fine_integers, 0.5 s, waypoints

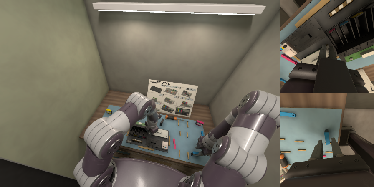R 305 -325 98, 0 0 -100, -99 -16 0, 30. L 392 0 53, 0 0 -100, 71 70 0, 12. Base. Camera 23 13 838, 70 13 -70, 18 -98 0
30466,-32507,9824,23928,-20357,-38,2966,39187,-1,5317,-12075,-28974,11,1234,0,0,0

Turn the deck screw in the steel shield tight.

30468,-32437,9847,23930,-20358,-39,2966,39206,23,5287,-11758,-29070,3,260,-22,17,1
